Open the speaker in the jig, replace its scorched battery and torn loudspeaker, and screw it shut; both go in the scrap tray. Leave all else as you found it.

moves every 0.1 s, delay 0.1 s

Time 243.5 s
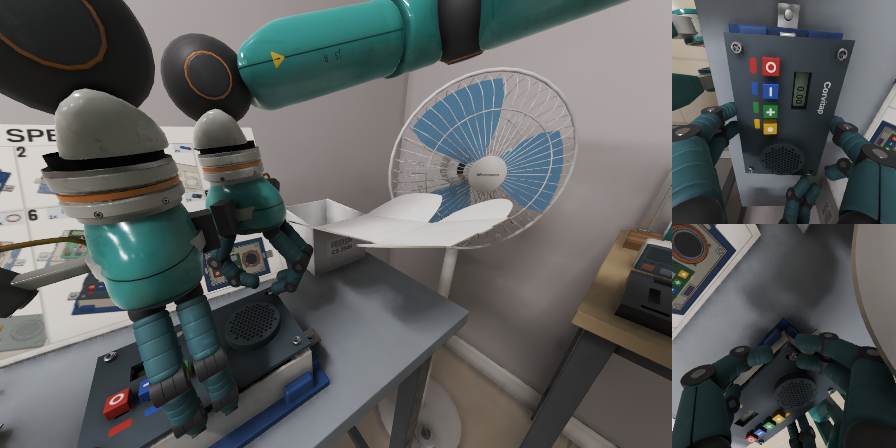C522 R477548309510599504599490489021t500481629i512518630m488520631e538467334 L467548287502600506441496581097t500558646i512444646m488444647e417473229 E454522

R496500500
hold
R497500500m500495499
R498499500m500494498
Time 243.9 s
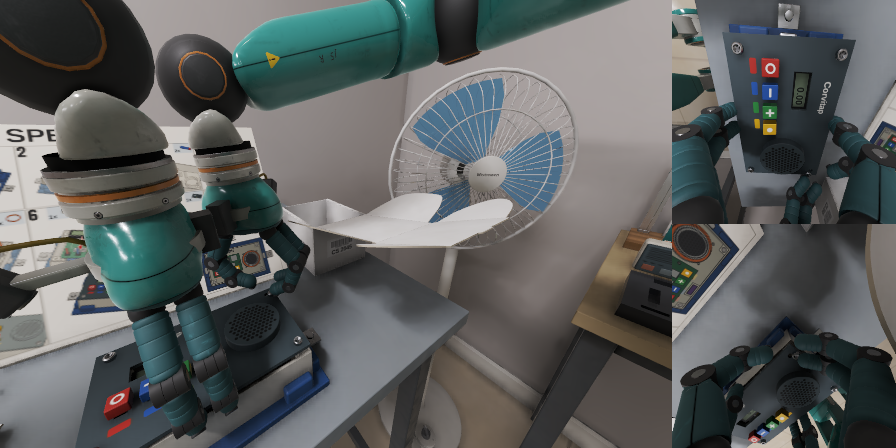C522 R476548309510599504599490490022t500481629i512518630m488522632e537468334 L466548287502600506441496580097t500558646i512444646m488444647e417473229 E454522

hold
R499500500m500492497
R499500500
R501500500m500491496
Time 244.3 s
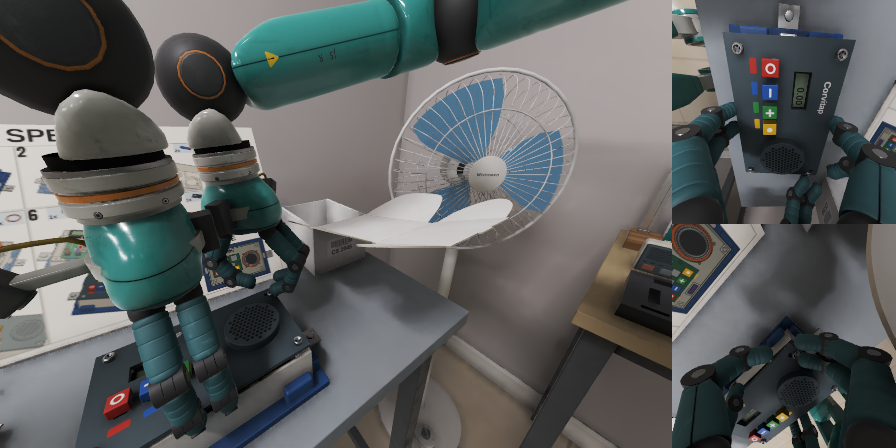C522 R476548309510599504599490490022t500480629i512518630m488522632e537468334 L466549287502600506440496580097t500558646i512444646m488444647e417473229 E454522

R503499500
R504498500m500491495
R504498501
R503499501 Lt500456494i500538497
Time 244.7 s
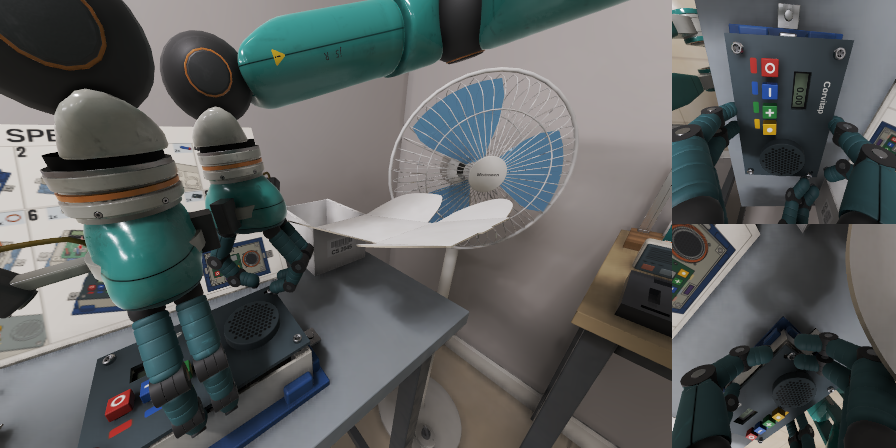C522 R477548309510599504599490490020t500480629i512518630m488517630e538467334 L467548287502600506440496580097t500558646i512444646m488444647e417473229 E454522

R502499500
hold
Rm500498499
hold
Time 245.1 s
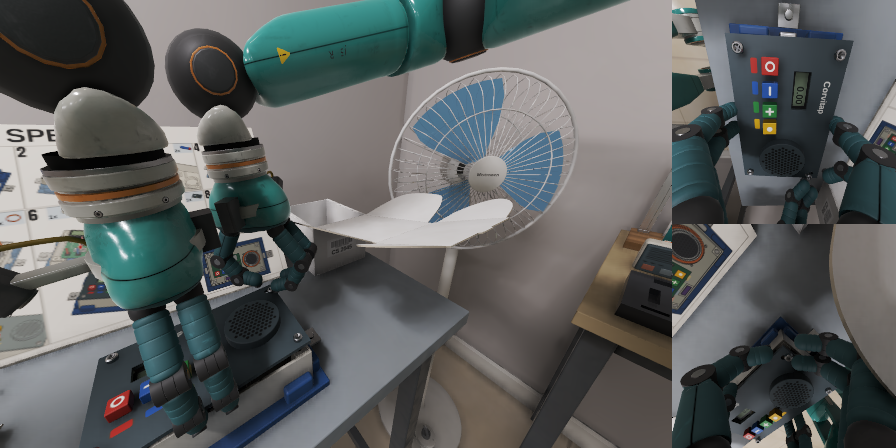C522 R478547309510599504599490490019t500480629i512518630m488515629e539467334 L467548287502600506441496580097t500558646i512444646m488444647e417473229 E454522

Rm500499500
hold
R499500500m500500501
R498500500
